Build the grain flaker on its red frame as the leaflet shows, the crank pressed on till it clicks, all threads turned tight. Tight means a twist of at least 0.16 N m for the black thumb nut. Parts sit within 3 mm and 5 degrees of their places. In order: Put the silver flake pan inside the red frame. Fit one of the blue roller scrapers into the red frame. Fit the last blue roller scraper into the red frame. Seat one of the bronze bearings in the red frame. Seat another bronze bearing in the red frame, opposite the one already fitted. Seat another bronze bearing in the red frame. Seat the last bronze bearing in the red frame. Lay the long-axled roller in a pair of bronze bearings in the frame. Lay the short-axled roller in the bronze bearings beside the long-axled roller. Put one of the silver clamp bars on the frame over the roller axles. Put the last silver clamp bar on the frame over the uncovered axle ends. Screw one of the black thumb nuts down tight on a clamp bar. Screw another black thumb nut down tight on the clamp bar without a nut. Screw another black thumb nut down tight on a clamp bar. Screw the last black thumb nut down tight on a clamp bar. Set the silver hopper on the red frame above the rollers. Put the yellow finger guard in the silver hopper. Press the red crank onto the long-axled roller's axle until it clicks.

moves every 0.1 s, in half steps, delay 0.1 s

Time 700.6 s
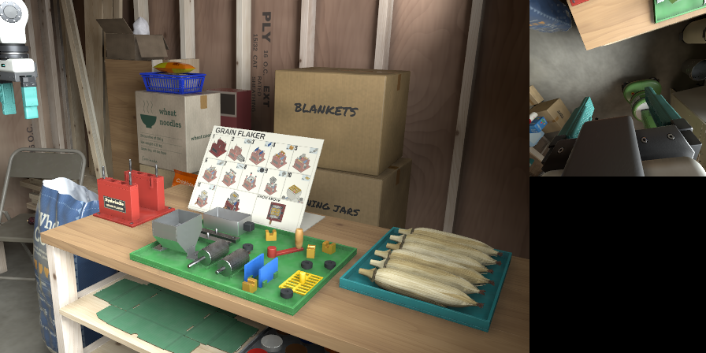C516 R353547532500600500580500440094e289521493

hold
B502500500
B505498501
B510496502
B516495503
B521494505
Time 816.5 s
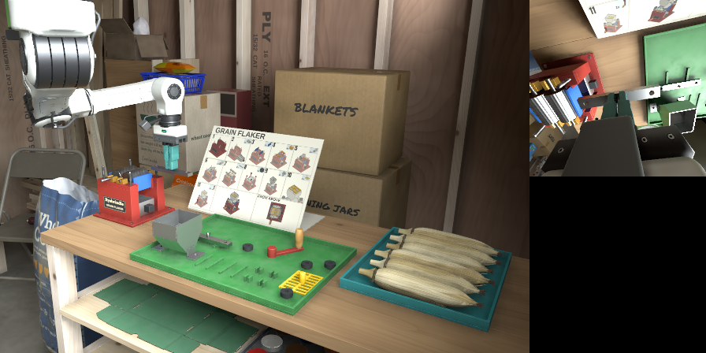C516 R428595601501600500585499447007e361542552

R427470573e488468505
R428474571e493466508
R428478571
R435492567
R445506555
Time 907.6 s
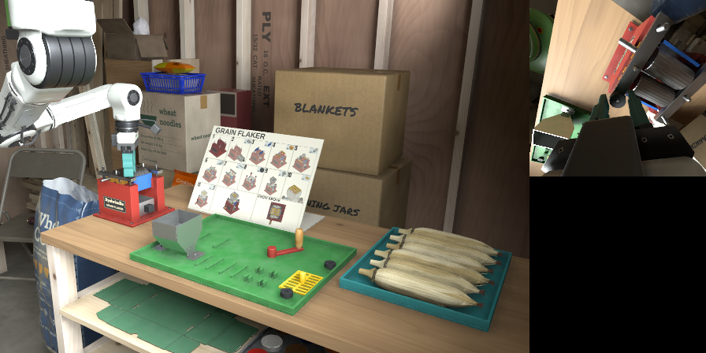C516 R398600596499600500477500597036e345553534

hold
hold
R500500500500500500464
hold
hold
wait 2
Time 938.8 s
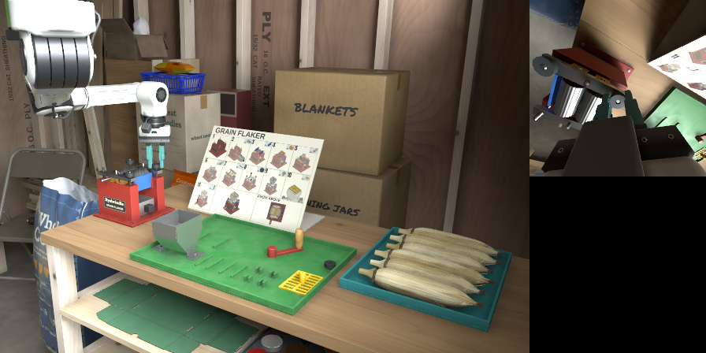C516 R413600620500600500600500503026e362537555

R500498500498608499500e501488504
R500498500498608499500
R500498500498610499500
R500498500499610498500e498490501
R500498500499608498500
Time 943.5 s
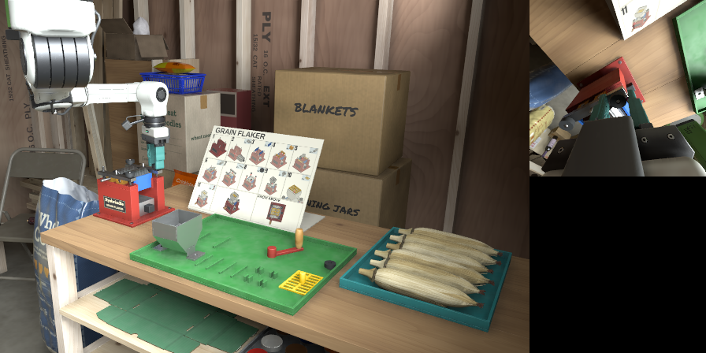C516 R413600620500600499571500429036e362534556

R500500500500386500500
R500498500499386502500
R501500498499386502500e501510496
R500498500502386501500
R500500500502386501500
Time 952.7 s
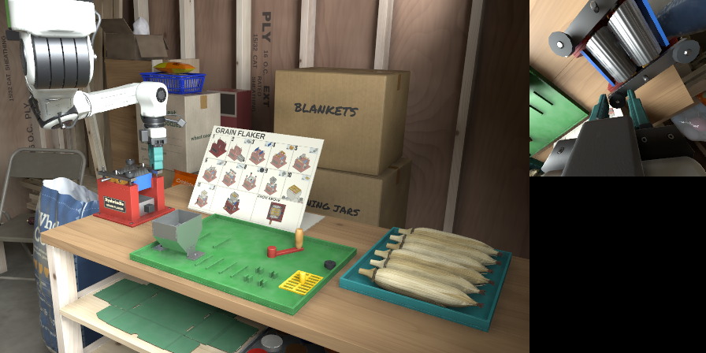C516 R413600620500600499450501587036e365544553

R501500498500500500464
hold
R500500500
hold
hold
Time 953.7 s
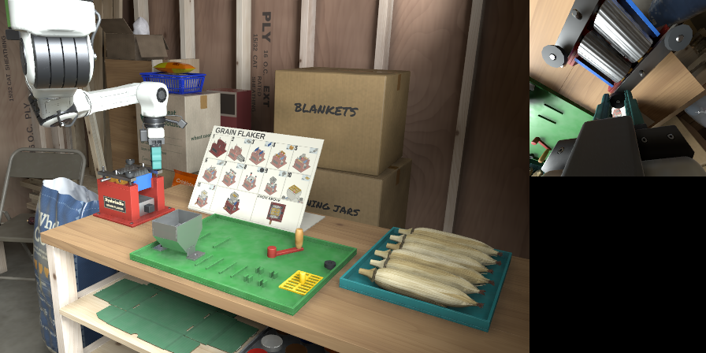C516 R413600620500600499478501597026e364543554

R500498500500608500500
R500498500500608500500
R500498500500608500500e495484503
R500498500498610499500
R500498500498610499500
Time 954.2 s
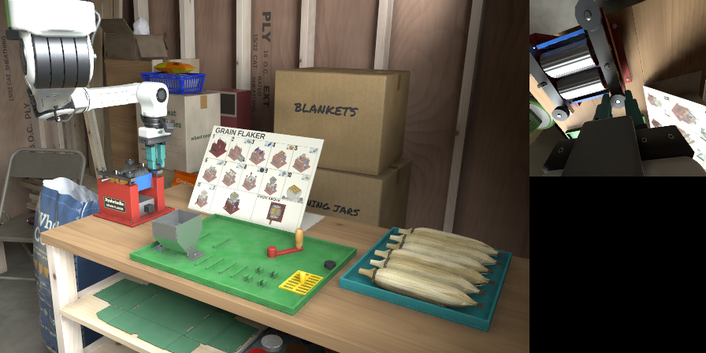C516 R413601620500600500568500573026e363539554

R500498500499610498500e497486503
R500498500498608499500
R500498500500608500500
R500498500500608500500e497486503
R500498500500610500500
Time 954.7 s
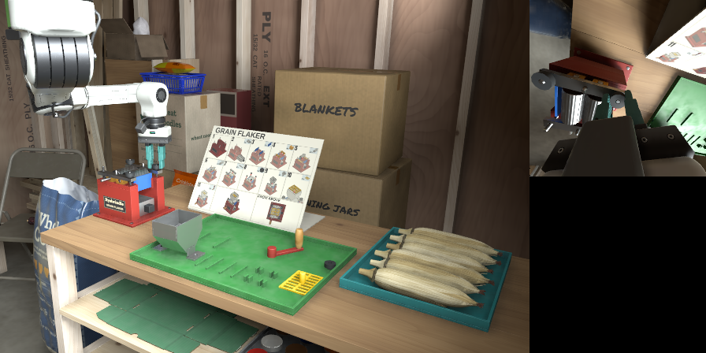C516 R413601620500600500599500484026e362536555

R500498500500610500500
R500498500500610500500e498488501
R500498500498608499500
R500498500498608499500
R500498500498608499500e499490502
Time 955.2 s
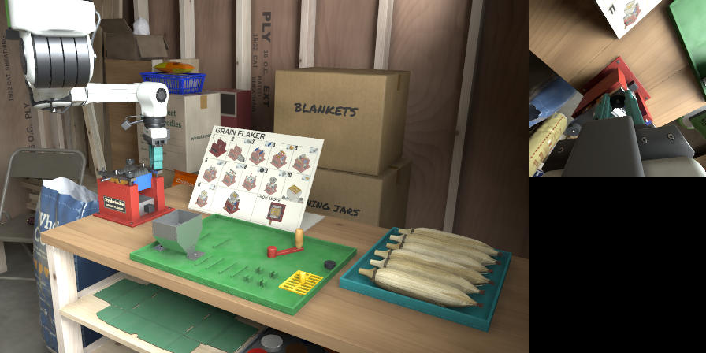C516 R413601620500600500541500409026e362533556

R500498500499610498500
R500498500499610498500
R500498500498610499500e501492502
R500498500500608500500
R500498500500608500500e501488504
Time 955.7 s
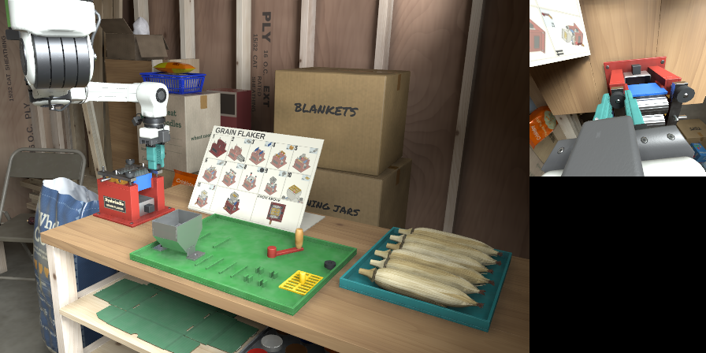C516 R413601620500600500447500415026e362531556

R500496500498608499500
R500496500498610499500
R500496500500610500500e499490502
R500496500500610500500
R500496500500586500500
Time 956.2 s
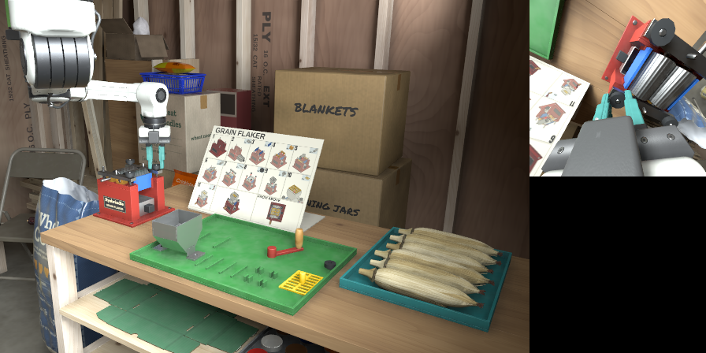C516 R413601620500600500400500497026e362529557

R500496500500544500500
hold
hold
hold
R500496500500500500510
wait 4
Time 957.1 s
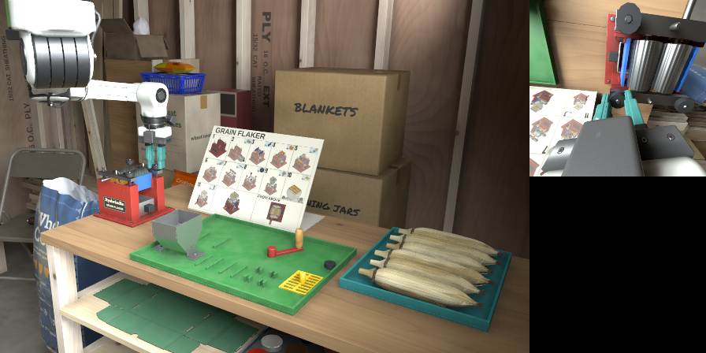C516 R413601620500600500403500526026e362529557

hold
R500502500500492500500
R498502499500476500500
R501502498500448500500e500500500
R501500498500416500500
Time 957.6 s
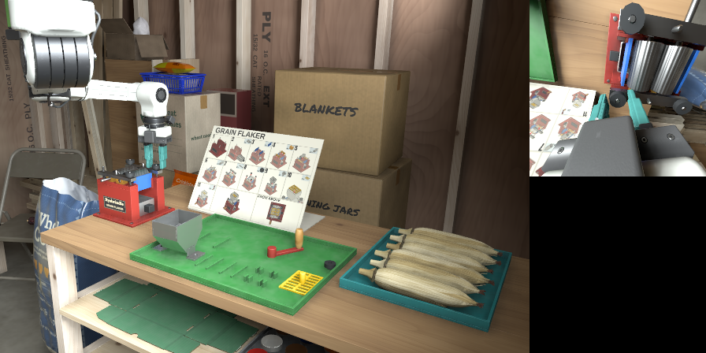C516 R413601620500600500402500519036e362529557

R500500500500396500500
R498500499500388500500e500504500
R500500500500386500500
R500498500500386500500
R501500498500384500500e502506501
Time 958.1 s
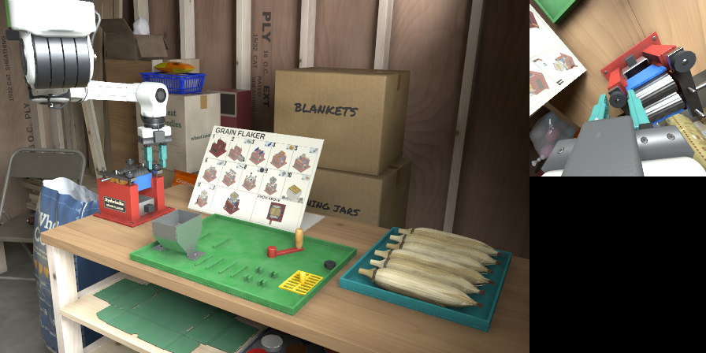C516 R413601620500600500424500435036e362530557

R501500498499384502500
R500498500499386502500
R500500500500386500500
R500500500500386500500e501506498
R501500498500386500500
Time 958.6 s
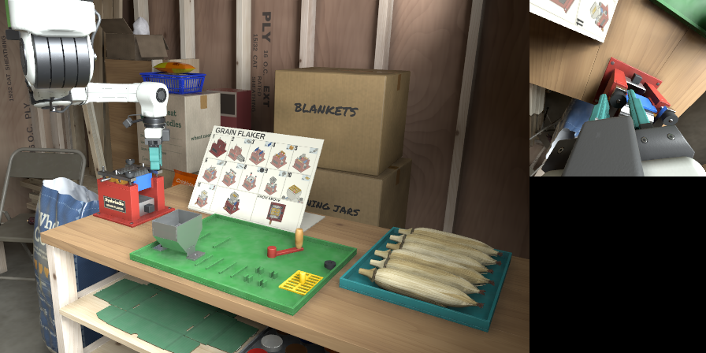C516 R413601620500600500517500401036e362533556

R500498500499386502500
R501500498499386502500e502510499
R500498500500386500500
R500498500502386501500
R500500500500386500500e501508498
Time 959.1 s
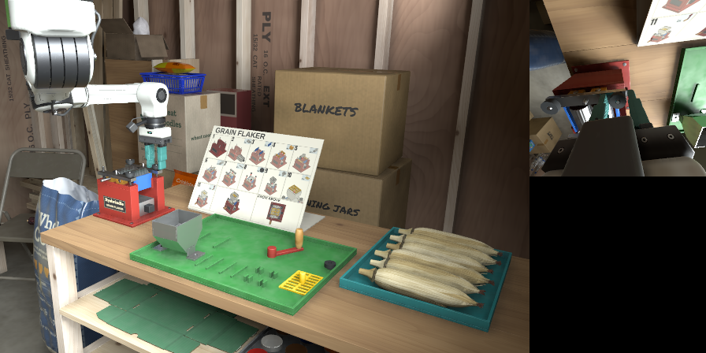C516 R413601620500600499593500463036e362535555

R501500498500386500500
R498498499500384500500
R500498500500384500500e503512497
R500500500499386502500
R500500500499386502500
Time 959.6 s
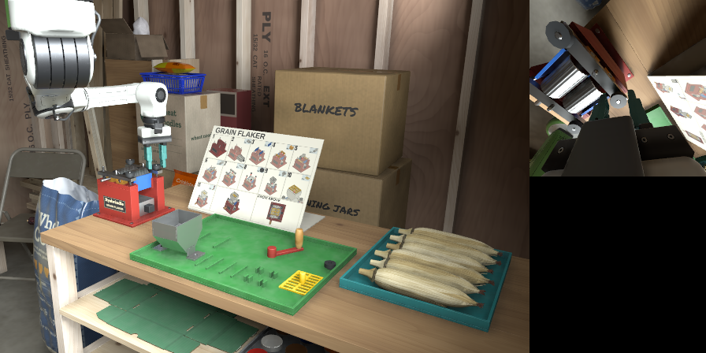C516 R413601620500600500579500561036e363538555

R501500498500386500500e503514497
R501500498500386500500
R500498500502386501500
R500500500502386501500e504512499
R500500500500410500500
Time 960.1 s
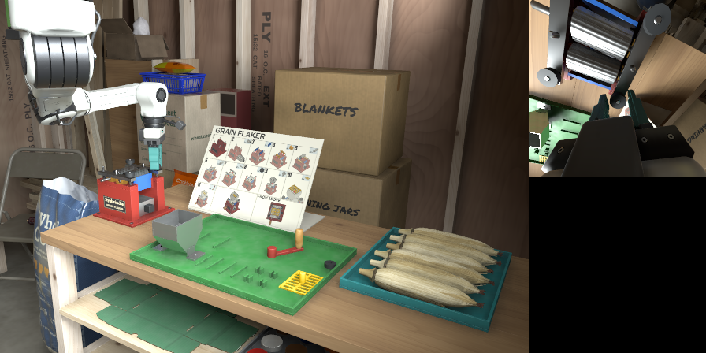C516 R413601620500600500488500599036e364542554

R500498500500454500500
hold
hold
R500500500500500500464
hold
hold
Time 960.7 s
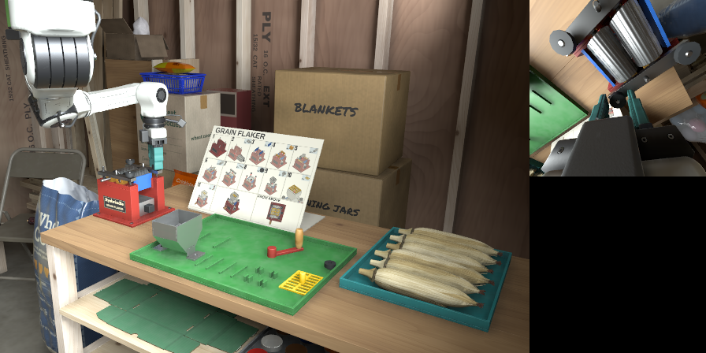C516 R413601620500600500450500586036e364543553

hold
hold
hold
R500498500500524500500
R500498500500568500500
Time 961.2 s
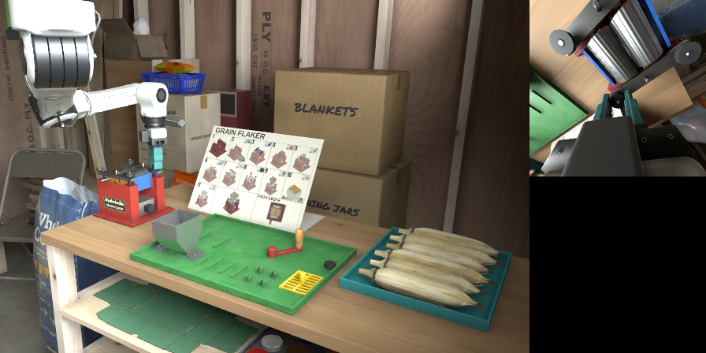C516 R413601620500600500450500586026e364543553

R500498500500600500500e494482505
R500498500500610500500
R500498500500610500500
R500498500500612500500e495484503
R500498500500612500500
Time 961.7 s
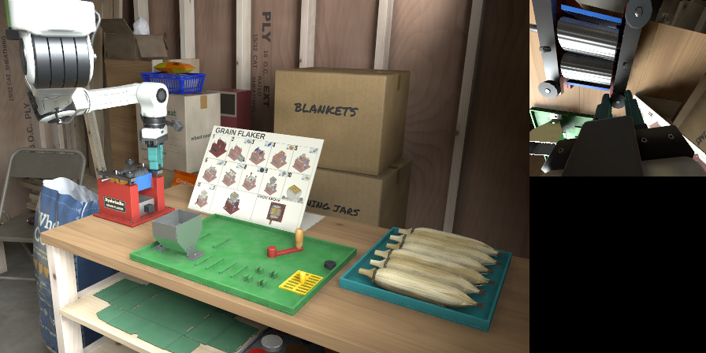C516 R413601620500600500527500596026e363540554

R500498500500612500500
R500498500500612500500e497486503
R500498500498612499500
R500498500498612499500
R500498500500612500500e497486503
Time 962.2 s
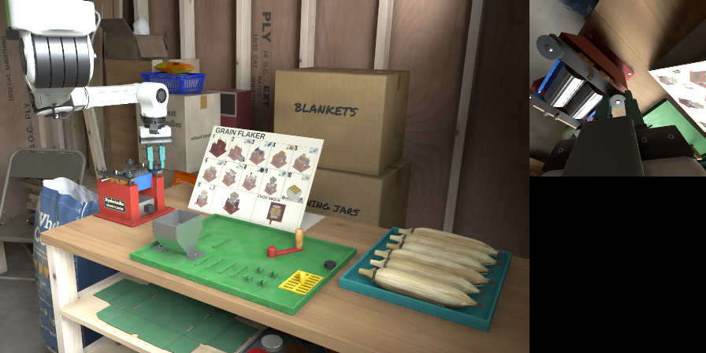C516 R413601620500600500596500528026e363537555

R500498500500612500500
R500498500500610500500
R500498500500610500500e499488504
R500498500498612499500
R500498500498612499500
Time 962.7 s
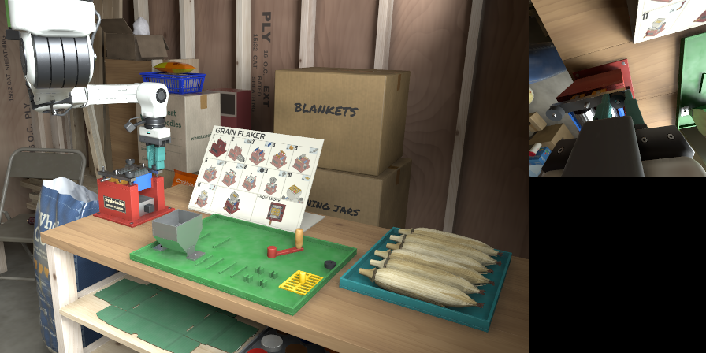C516 R413601620500600500575500434026e362534556

R500498500500612500500e498488501
R500498500498612499500
R500498500498612499500
R500498500499612498500e499490502
R500496500498612499500
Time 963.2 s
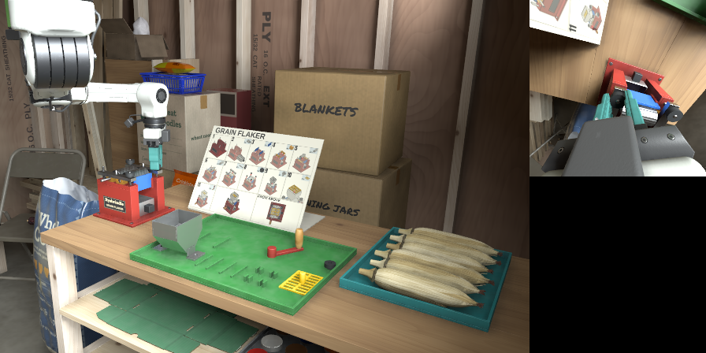C516 R413601620500600500485500401026e362532556

R500496500500588500500
R500496500500546500500
R500498500500518500500
hold
hold
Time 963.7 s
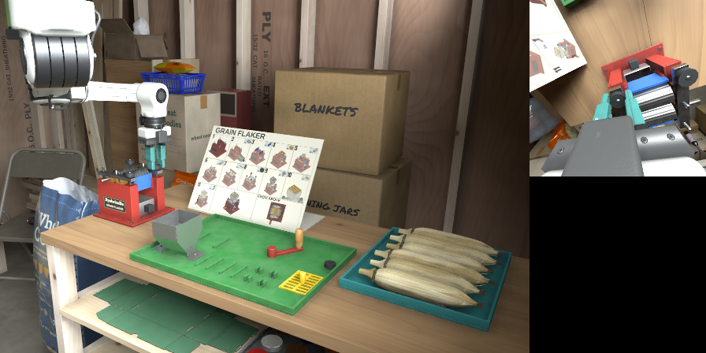C516 R413601620500600500432499426027e362531556

hold
hold
hold
R501500498
hold
hold
R501500498500502500511
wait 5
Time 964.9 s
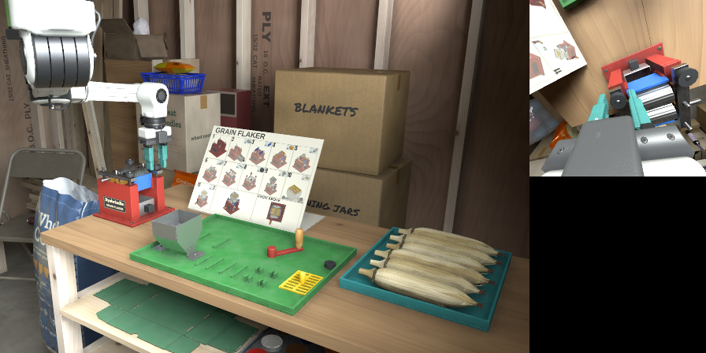C516 R413601620500600500432499427038e362531556

R500488500
R502468499
R521458483499500498500
R552464459497498495500e499484504
R575482441495496494500e505496504
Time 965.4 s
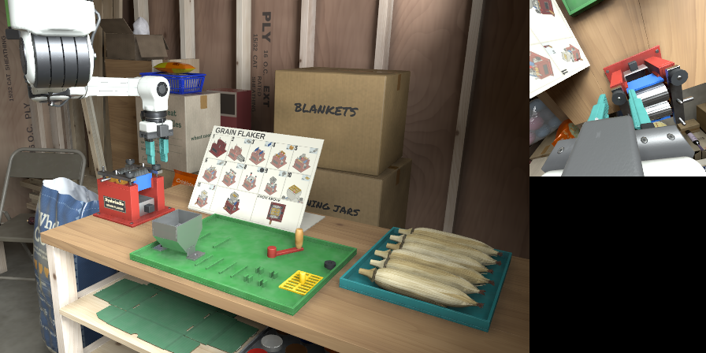C516 R416595618501600499432500427038e361529557

R587498431495496494500e515508506
R591510429495496494500
R591516429495496494500
R591518431493496494500
R589520430493496494500e535526508
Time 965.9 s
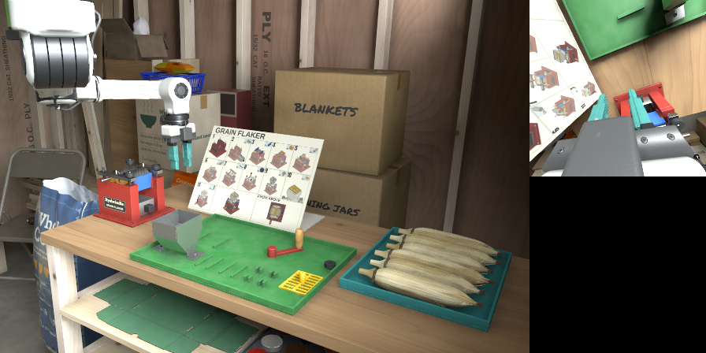C516 R439596600506600496434500424038e365531558

R589518430496496493500e537522509
R590520428496496493500e541524508
R589520430494496492500e548528508
R590520428493496494500e552528507
R589518430495496494500e557528506
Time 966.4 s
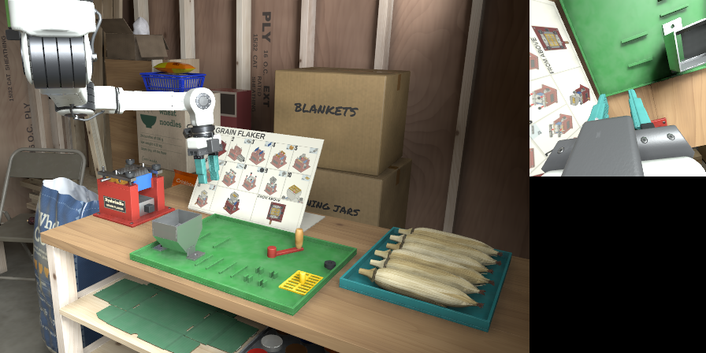C516 R462601582512599491437500422038e376538560

R591518431496496493500e557526504
R589518430496496493500
R590518428495496494500
R589518430495496494500
R589520430496496493500e570524495
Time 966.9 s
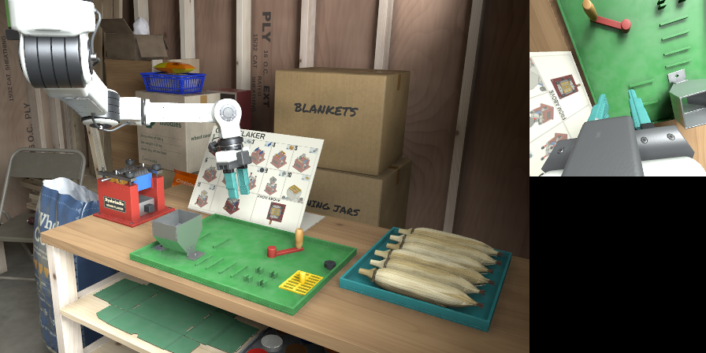C516 R486606563517598488440500420038e392545561

R589518430496496493500e571522493
R589518430496496493500e574522490
R591518431496496493500e575522484
R589518430496496493500e576520480
R589520430495496494500e577518479
